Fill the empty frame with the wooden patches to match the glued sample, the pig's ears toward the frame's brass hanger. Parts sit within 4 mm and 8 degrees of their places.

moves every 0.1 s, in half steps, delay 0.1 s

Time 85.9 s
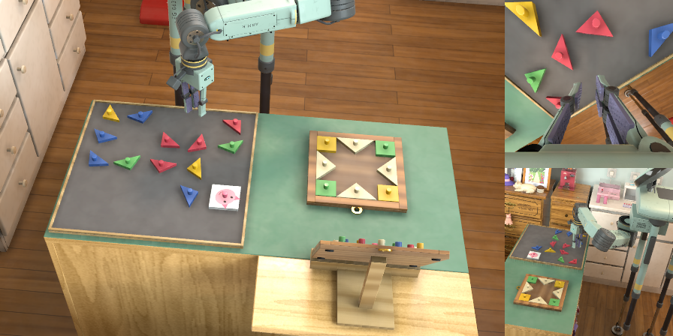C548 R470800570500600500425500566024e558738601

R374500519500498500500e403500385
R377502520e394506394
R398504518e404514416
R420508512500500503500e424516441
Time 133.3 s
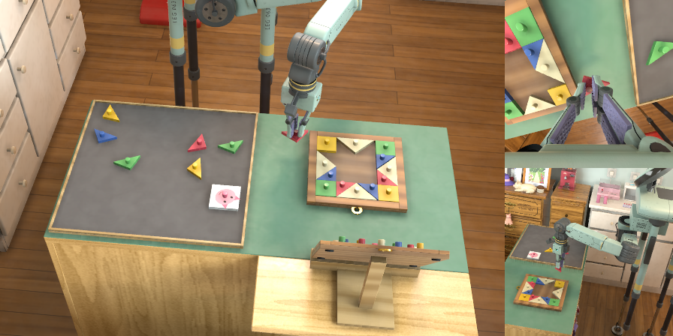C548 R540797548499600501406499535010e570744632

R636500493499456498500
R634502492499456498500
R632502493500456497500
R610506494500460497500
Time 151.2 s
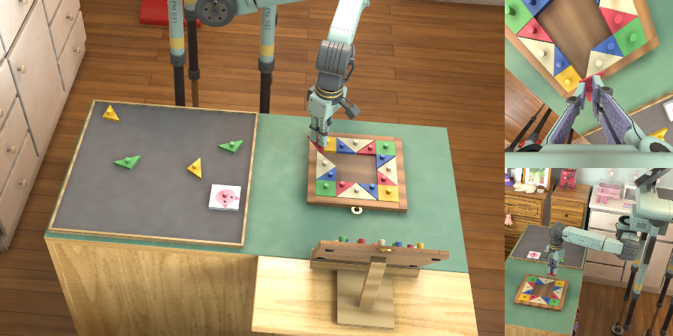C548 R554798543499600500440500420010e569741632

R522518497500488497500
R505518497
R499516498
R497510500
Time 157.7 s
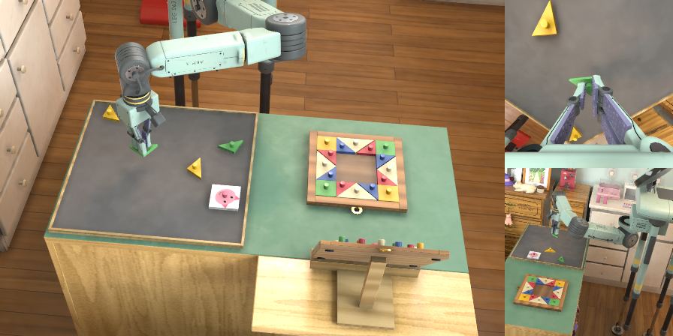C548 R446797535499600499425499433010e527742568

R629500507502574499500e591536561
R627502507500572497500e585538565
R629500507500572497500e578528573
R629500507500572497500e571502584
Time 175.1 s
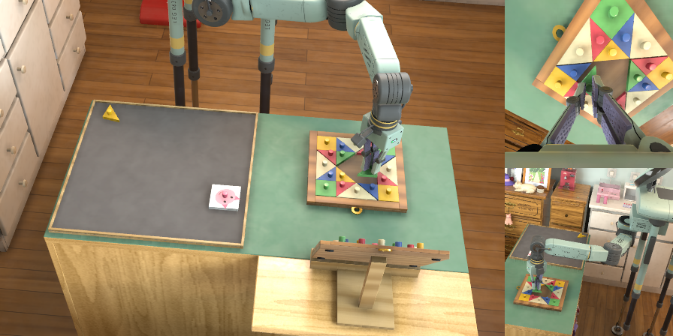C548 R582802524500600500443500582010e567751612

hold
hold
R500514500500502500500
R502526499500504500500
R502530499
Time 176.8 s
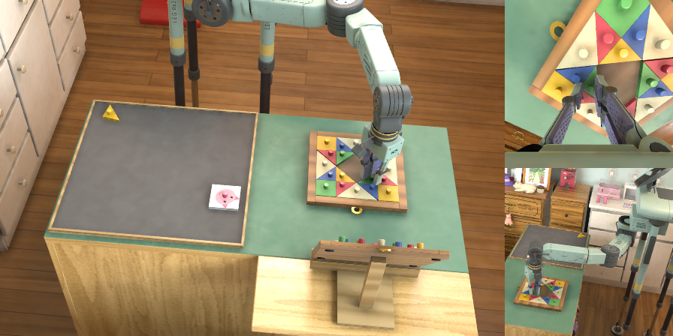C548 R583809522500600500444500583020e567755610

hold
hold
hold
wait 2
R500478500
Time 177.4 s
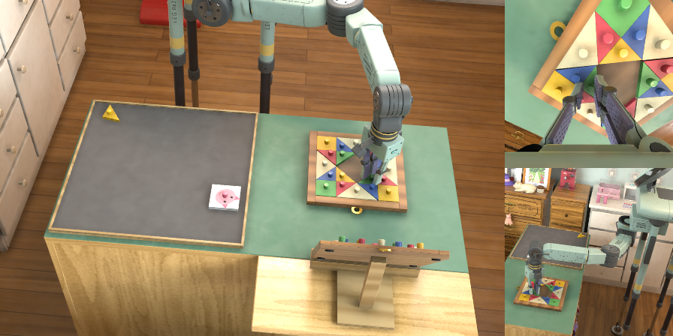C548 R583809522500600500444500583019e567755610

R495458503500502500505
R474456508499510498500
R448472517500518500500
R416484527500526500500
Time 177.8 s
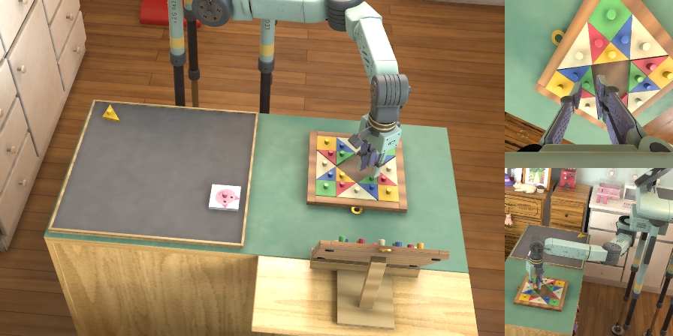C548 R580802523501600500448500585024e567751611

R393490536500530500500
R378494542500532500500
R378498542501532502500
R375500541502532503500
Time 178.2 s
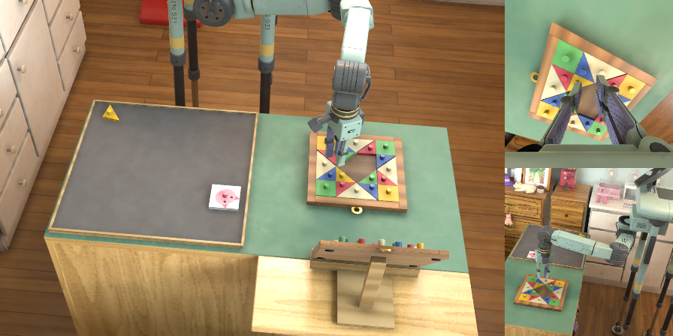C548 R557800531501600499467501595024e569749619

R378500539502532503500
R375500541501532502500
R375500541501532502500
R375500541501532502500
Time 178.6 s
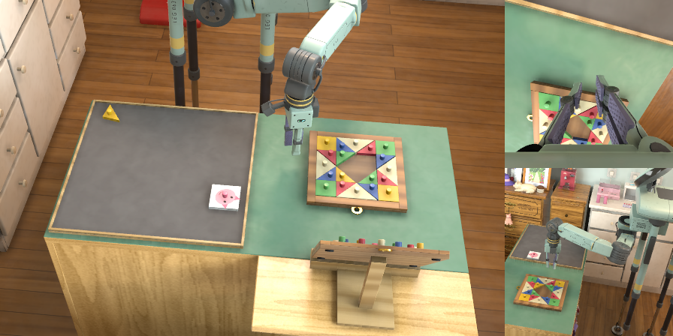C548 R532800539501600499490501599024e569747621

R375500538501532502500
R377500540501532502500
R377500540501532502500
R377500540502532503500
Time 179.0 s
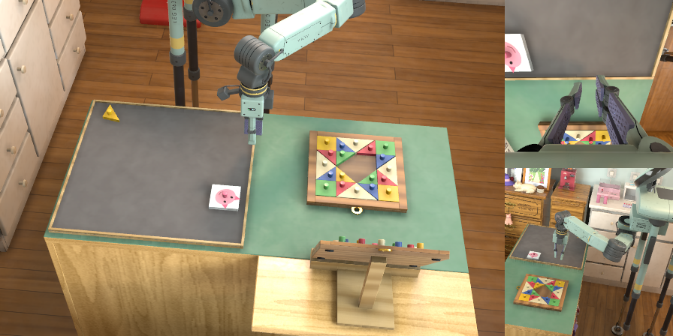C548 R506800548501600499513501599024e567746616

R377500537501532502500
R375500538501532502500
R375500541501532502500
R378500539501532502500
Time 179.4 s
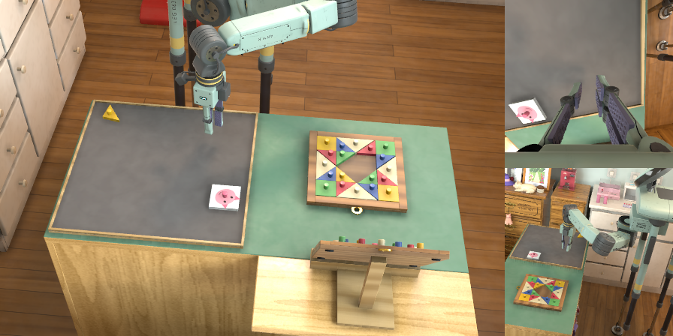C548 R480800556501600500535500594024e560743602

R377500540501532502500
R377500540501532502500
R377500540501532502500
R374500539500532503500
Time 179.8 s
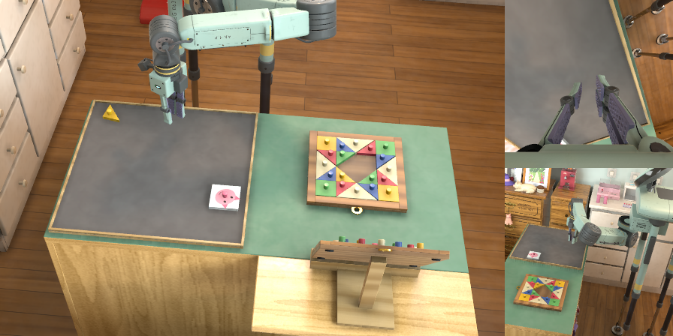C548 R455800564501600500556499583024e546739584

R374500539500532503500
R375500541501532502500e381520420
R383500538501530502500e379534428
R398506532501530502500e392526446
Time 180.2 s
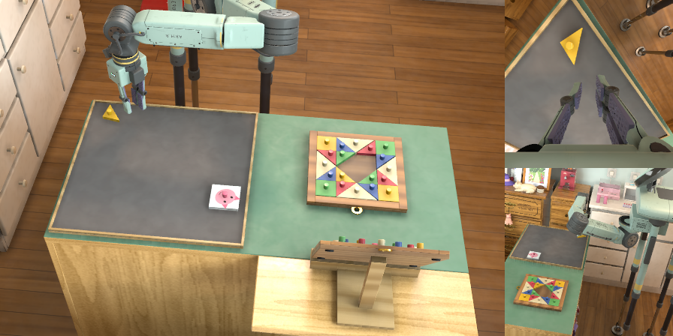C548 R429800573501600500573499568024e522738567

R422510525500526503500
R456514514500516503500
R481516504498508501500
R494518499
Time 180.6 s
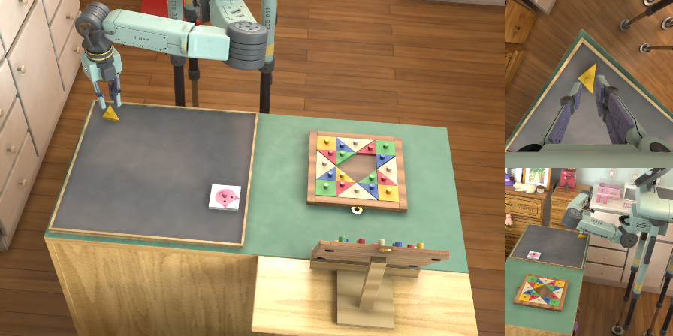C548 R415802577500600500583500556024e504742559

R498516501
R500510500501500502500
hold
hold
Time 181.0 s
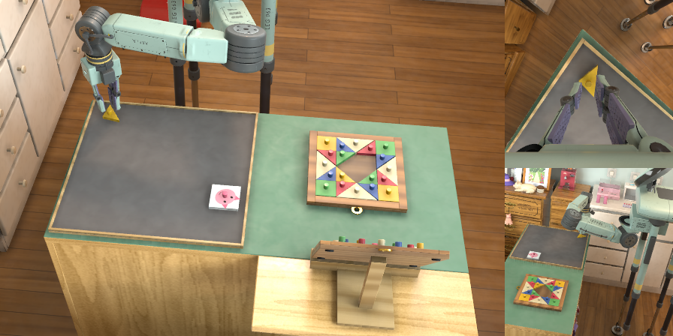C548 R415805577500600500584500555024e503743558

hold
R500514500
R497528500500500500476
R497528500
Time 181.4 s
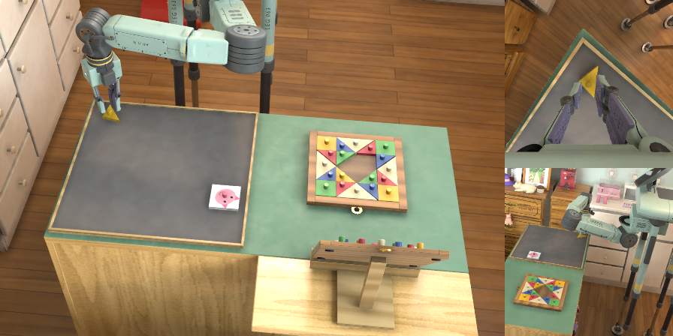C548 R415807577500600500584500555024e503743558

R497516500
R500508500
hold
hold
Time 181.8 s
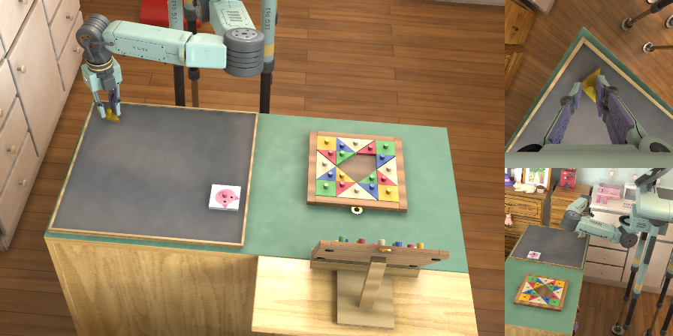C548 R415810577500600500584500555022e503745557

hold
hold
hold
R500474500
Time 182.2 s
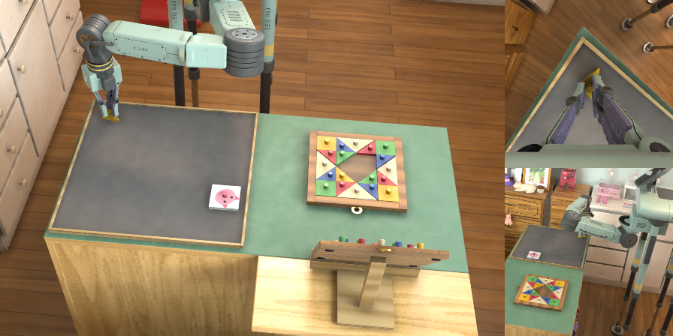C548 R415810577500600500584500555011e503745557

R504448499500496500500
R525440494500480500500
R552452488500462500500
R586468479500446500500
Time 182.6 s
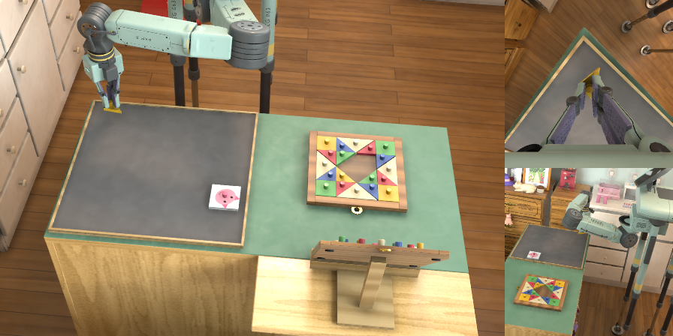C548 R418801576500600500578500563010e505741559

R608486476502438499500
R621496474502434499500
R624498472502432499500
R623500473500432497500
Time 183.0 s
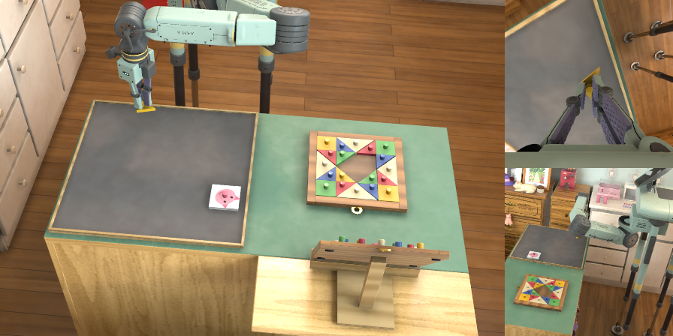C548 R441797571499600500543501590010e528738570

R623502473500432497500
R621502474500434497500
R626500471500432500500
R624500472500432500500
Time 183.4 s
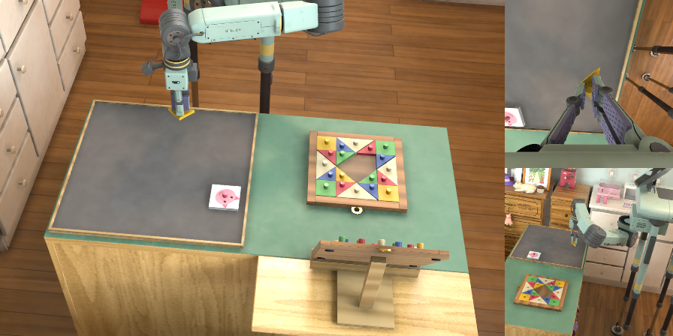C548 R466798566500600500495500600010e551739590

R624500472500432497500
R623500473500432497500
R625500473500432497500
R624500472499434498500
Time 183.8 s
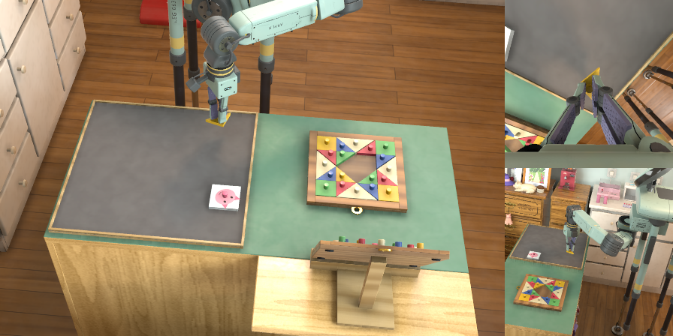C548 R492798560499600500448499586010e564740612

R624500472499432498500
R623500473499432498500
R623500473500432497500
R626500471502432499500
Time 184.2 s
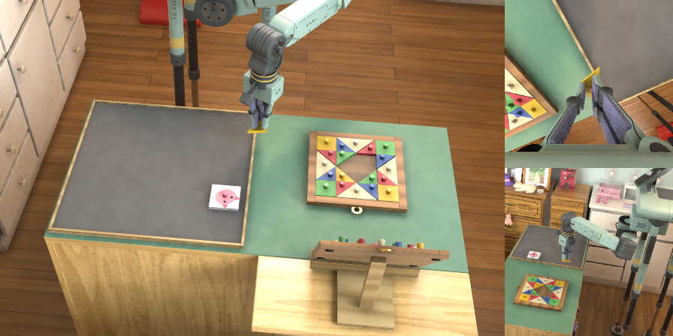C548 R518798555499600500414500551010e568740628

R623500470500434500500
R621500471499434498500
R624500472499432498500
R621500471499434498500
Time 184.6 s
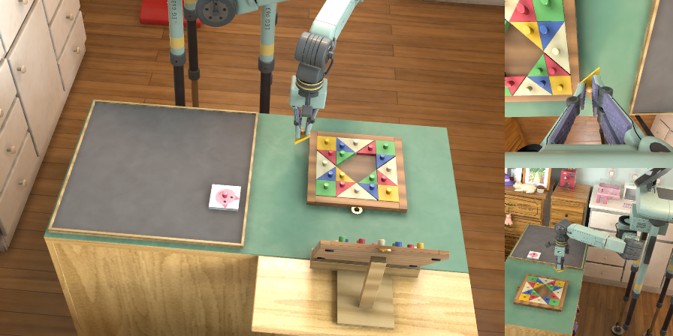C548 R544798549499600500400499504010e569740635

R621500471500434497500
R623500470500432497500
R620502470500432497500
R598506476498440497500
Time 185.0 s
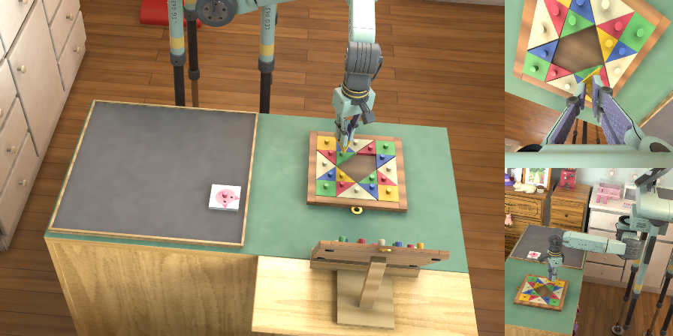C548 R570798543499600501410499457010e569740634

R575510482498446497500
R542514487499466498500
R519518492499484498500
R504520495
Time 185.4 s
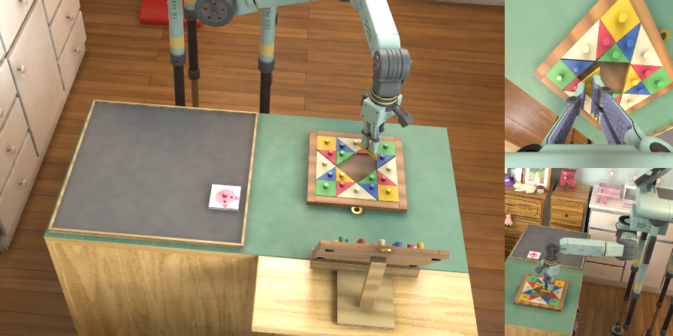C548 R584800540499600500429499430010e569741629

R499516498
R499510498500500500500
hold
hold
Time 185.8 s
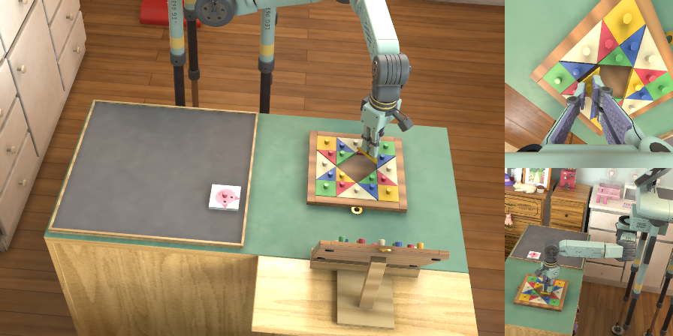C548 R584803540500600500429500429010e569742629

hold
R500514500
R500526503500502500500
R500530503
R501522502
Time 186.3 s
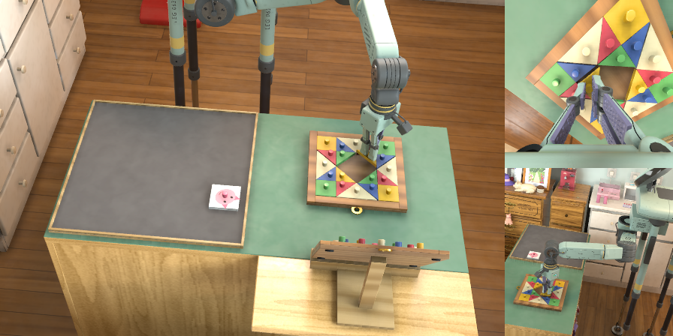C548 R584806540500600500429500430010e570743629

R501516502
R504510502
R505506504
R505502504
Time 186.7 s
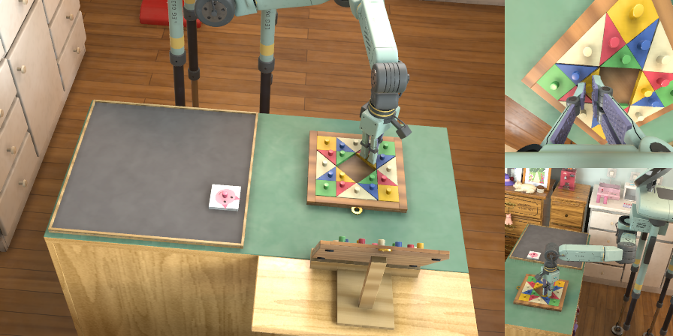C548 R584809540500600500429500430010e570745630

hold
R501500502
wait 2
R500500500500500500510
R500500500500500500509
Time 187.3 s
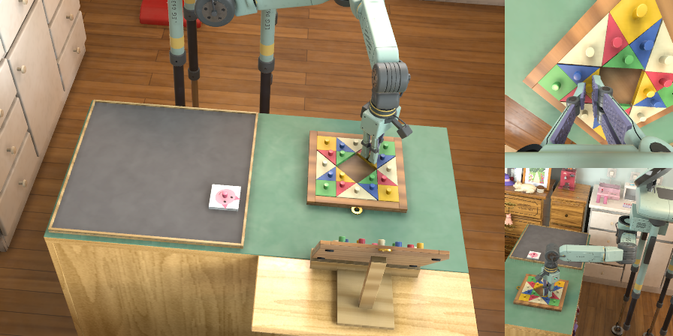C548 R585809541500600500429500430010e570745630

hold
hold
hold
hold
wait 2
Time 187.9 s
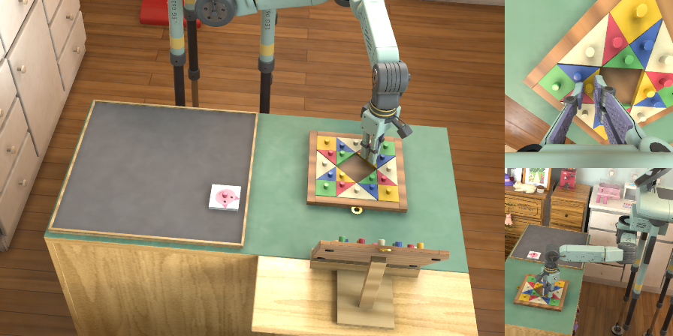C548 R585809541500600500429500430019e570745630

hold
hold
R500476500
R497454500500500500505
R477454492
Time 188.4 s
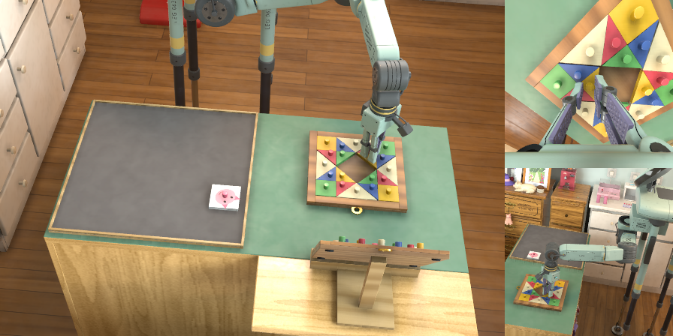C548 R585806541500600500429500430019e570745630

R447470481
R414484467
R389490460
R377494457
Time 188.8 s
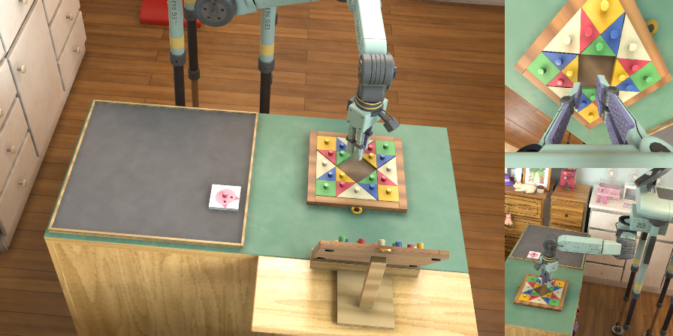C548 R572800536500600500429500430024e568740628

R374498456
R377500457e488516438
R376500455501498502500e487526433
R376502455e478516427
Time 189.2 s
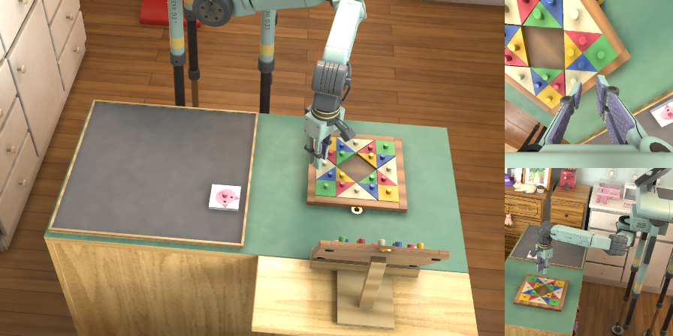C548 R546800527500600500429500430024e565738617

R377500457
R377500457
R374500456
R380500457
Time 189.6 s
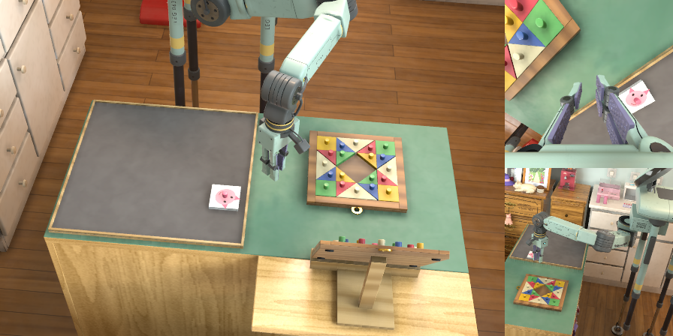C548 R520800518500600501429501429024e559740601

R380500457
R398504462
R422510472
R457516484
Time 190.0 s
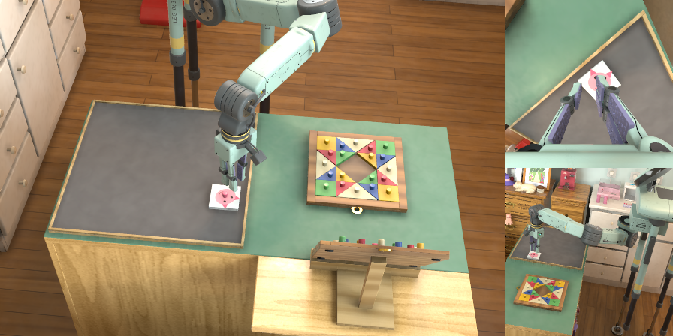C548 R497801510500600501429501429024e548739586

R481518494
R496518498
R497516500
R500510500
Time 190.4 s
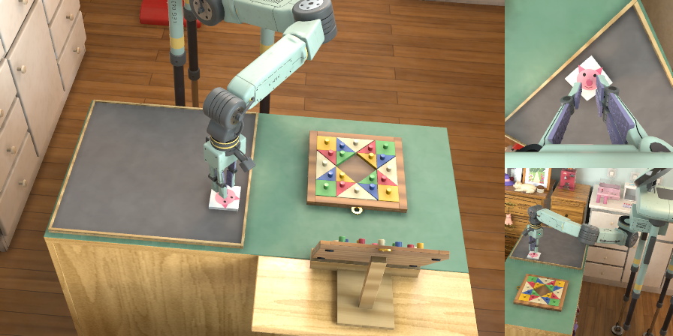C548 R493804508500600500429500429024e545740582

hold
hold
hold
R502516499
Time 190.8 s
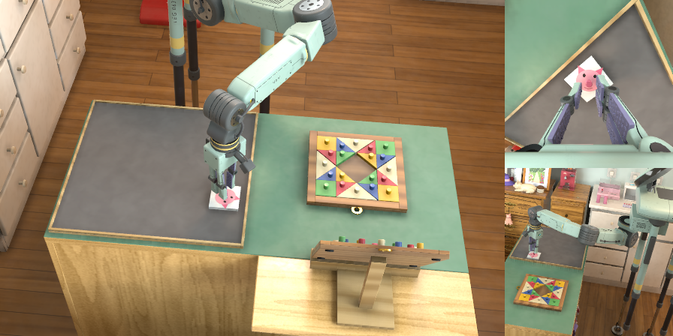C548 R493805508500600500429500429024e545741582

R504528499500500500476
R503528500
R500516500
R500508500
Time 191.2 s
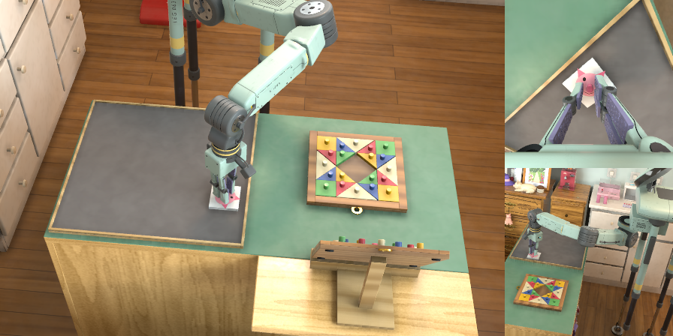C548 R494810508500600500429500429015e545743582

hold
hold
hold
hold
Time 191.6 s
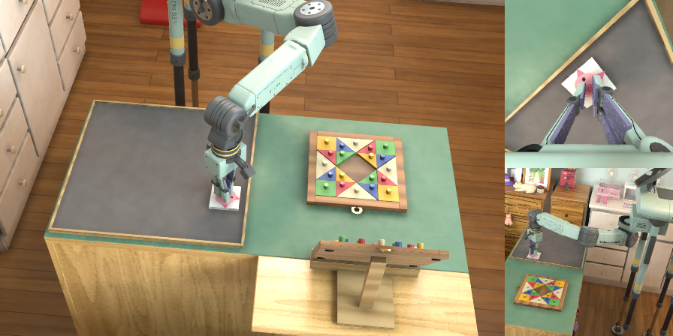C548 R494810508500600500429500429010e545743582

R502476499
R506450501499502498500
R525440507499510498500
R553448517500518500500
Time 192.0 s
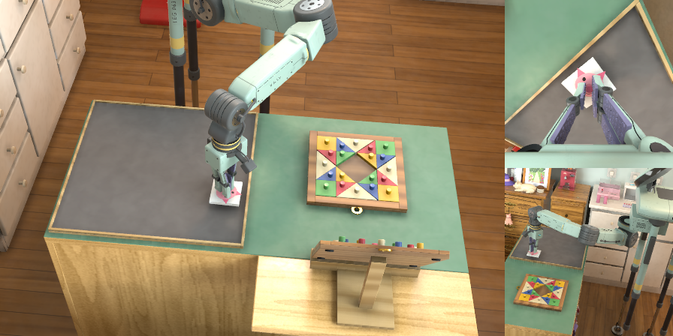C548 R494803508500600500428500430010e545741583

R589466526501526502500
R614482535501530502500
R624496538500532500500
R627500538502532499500
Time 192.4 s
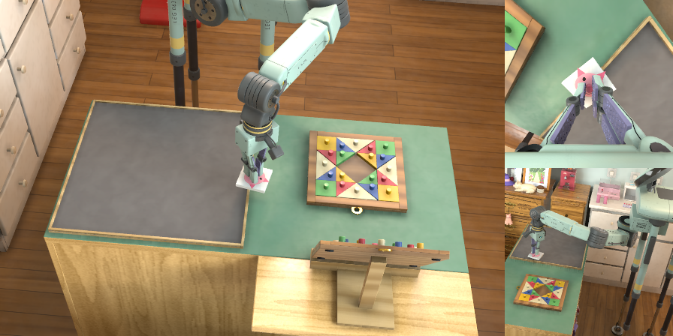C548 R514797514499600499416499445010e553739593

R627500538502532499500
R627500538502532499500
R628502540500532500500e535524561
R627500538500532500500
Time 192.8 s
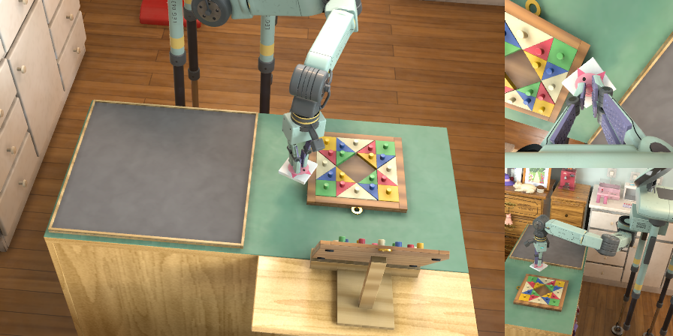C548 R540797522500600500406500466010e563742608

R627500538499532498500
R623500536500532497500
R602506531502530499500
R578512524502526499500
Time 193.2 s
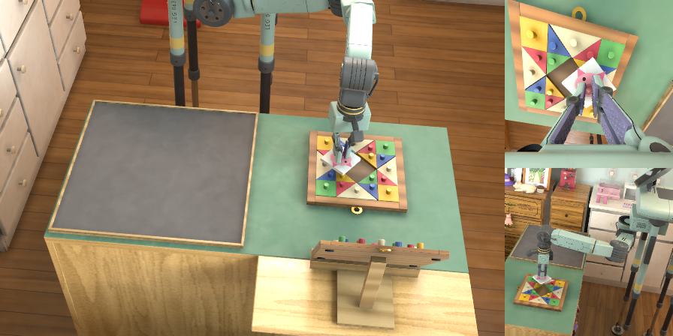C548 R567797530499600500401499489010e568746619

R544516513499518498500
R521516505
R507516503
R503516500
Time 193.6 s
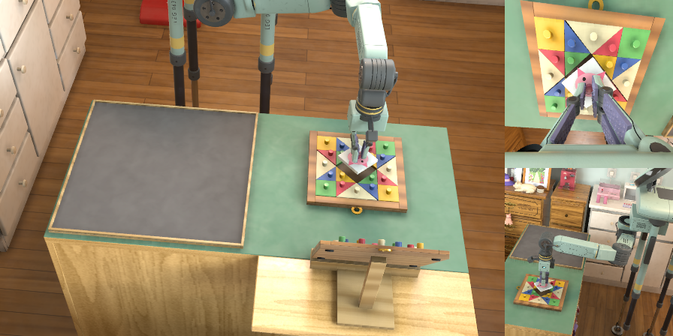C548 R575801533500600500400500499010e570749623

R500510500
hold
hold
hold
R499514498500498500500
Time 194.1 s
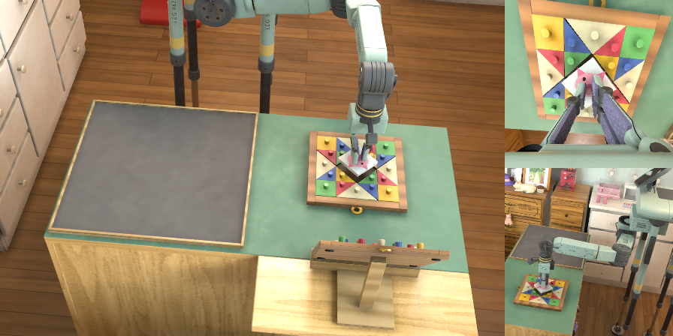C548 R575802533500600500400500499010e570750623

R499526498500494500500
R499524498
R500510500
hold
